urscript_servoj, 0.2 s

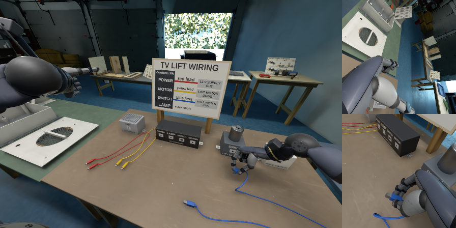R joints 74 54 -76 102 102 -61 13, 497 -140 74, -40 27 -88, 76 63 -15, 6, tips 14 35 124, 23 56 125, 8 57 125, -10 43 56, -22 42 51. L joints 30 105 3 133 -127 89 1, 452 470 416, 99 9 -10, 13 -91 40, 96, tips 15 12 123, 21 -106 124, 4 -106 125, -13 -107 122, -28 -104 102. Torso joints 632. Base. Head 19 32. Camera 135 29 525, 80 27 -53, 32 -95 0
servoj([1.2996, 0.9387, -1.3269, 1.7718, 1.7788, -1.0656, 0.2347]) # right
rq_move(238) # right
set_thumb([0.014, 0.035, 0.124]) # right
set_index([0.023, 0.056, 0.125]) # right
set_middle([0.008, 0.057, 0.125]) # right
set_ring([-0.010, 0.043, 0.056]) # right
set_little([-0.022, 0.042, 0.051]) # right
servoj([0.5176, 1.8395, 0.0581, 2.3170, -2.2110, 1.5602, 0.0111]) # left
rq_move(0) # left
set_thumb([0.015, 0.012, 0.123]) # left
set_index([0.021, -0.106, 0.124]) # left
set_middle([0.004, -0.106, 0.125]) # left
set_ring([-0.013, -0.107, 0.122]) # left
set_little([-0.028, -0.104, 0.102]) # left
set_torso([0.632])
set_base([0.000, 0.000, 0.0000])
set_head([0.3230, 0.5589])

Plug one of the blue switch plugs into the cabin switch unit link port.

servoj([1.2939, 0.9672, -1.3154, 1.7377, 1.8336, -1.0895, 0.3137]) # right
rq_move(255) # right
set_thumb([0.022, 0.078, 0.098]) # right
set_index([0.019, 0.034, 0.114]) # right
set_middle([0.004, 0.037, 0.113]) # right
set_ring([-0.010, 0.042, 0.056]) # right
set_little([-0.021, 0.042, 0.050]) # right
set_base([0.000, 0.000, 0.0005])
